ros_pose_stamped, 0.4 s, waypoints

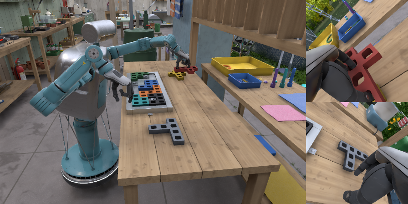R 417 -460 991, 0 0 -100, 99 -17 0, 25, tips 15 19 124, 15 75 126, 6 43 74. L 707 185 937, 0 0 -100, -96 -28 0, 36, tips 15 -11 124, 15 -81 125, 7 -44 63. Base. Camera 617 -1266 1380, -8 89 -44, 100 9 -1
right_pose: {position: {x: 0.4170, y: -0.4602, z: 0.9905}, orientation: {x: 0.766, y: 0.643, z: 0.001, w: 0.000}}
right_gripper: {position: 0.0253}
right_thumb: {thumb_x: 0.0149, thumb_y: 0.0188, thumb_z: 0.1241}
right_index: {index_x: 0.0153, index_y: 0.0748, index_z: 0.1259}
right_middle: {middle_x: 0.0062, middle_y: 0.0434, middle_z: 0.0738}
left_pose: {position: {x: 0.7067, y: 0.1853, z: 0.9371}, orientation: {x: -0.799, y: 0.602, z: 0.002, w: 0.000}}
left_gripper: {position: 0.0359}
left_thumb: {thumb_x: 0.0147, thumb_y: -0.0114, thumb_z: 0.1243}
left_index: {index_x: 0.0154, index_y: -0.0806, index_z: 0.1254}
left_middle: {middle_x: 0.0067, middle_y: -0.0440, middle_z: 0.0631}
base: {forward: 0.0000, left: 0.0000, turn_left: 0.000}

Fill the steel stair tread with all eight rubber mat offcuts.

right_pose: {position: {x: 0.4170, y: -0.4602, z: 0.9907}, orientation: {x: 0.766, y: 0.643, z: 0.001, w: 0.000}}
right_gripper: {position: 0.0255}
right_thumb: {thumb_x: 0.0151, thumb_y: 0.0192, thumb_z: 0.1241}
right_index: {index_x: 0.0152, index_y: 0.0745, index_z: 0.1259}
right_middle: {middle_x: 0.0062, middle_y: 0.0435, middle_z: 0.0740}
left_pose: {position: {x: 0.6709, y: 0.1834, z: 0.9374}, orientation: {x: -0.713, y: 0.701, z: 0.003, w: 0.001}}
left_gripper: {position: 0.0211}
left_thumb: {thumb_x: 0.0159, thumb_y: -0.0278, thumb_z: 0.1228}
left_index: {index_x: 0.0164, index_y: -0.0630, index_z: 0.1225}
left_middle: {middle_x: 0.0067, middle_y: -0.0440, middle_z: 0.0630}
base: {forward: 0.0000, left: 0.0001, turn_left: 0.000}
